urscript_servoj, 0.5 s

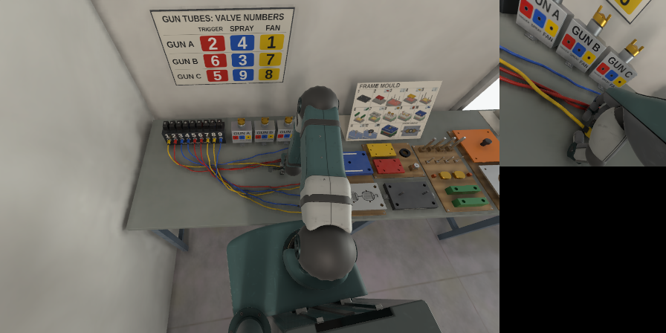R joints 14 73 108 -38 6, 533 -100 -4, 2 5 -100, 95 -32 0, 12, tips 18 28 107, 18 66 108, 6 43 74. Torso joints 832. Base. Head -10 59. Camera 7 161 948, 51 -9 -86, -17 -98 0
servoj([0.2456, 1.2777, 1.8820, -0.6698, 0.0966])
rq_move(224)
set_thumb([0.018, 0.028, 0.107])
set_index([0.018, 0.066, 0.108])
set_middle([0.006, 0.043, 0.074])
set_torso([0.832])
set_base([0.000, 0.000, 0.0000])
set_head([-0.1739, 1.0304])

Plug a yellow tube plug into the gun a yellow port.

servoj([0.2672, 1.2688, 1.8873, -0.6669, -0.2287])
rq_move(223)
set_base([0.000, 0.000, 0.0001])
